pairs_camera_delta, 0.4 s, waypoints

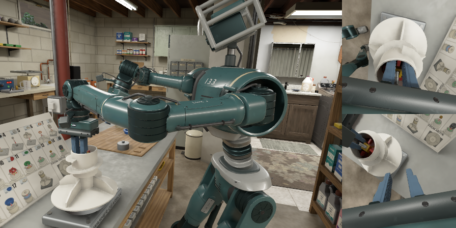R -242 21 830, -40 92 -3, -55 -22 80, 31. L -288 131 694, -5 97 22, -97 -10 22, 14. Base. Camera 507, 5 -97 -22

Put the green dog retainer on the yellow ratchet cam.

R: position x=+0 y=+0 z=+0 | L: position x=+1 y=-11 z=-2 grip=-1 | base forward=+0 left=+0 turn_left=+0.0
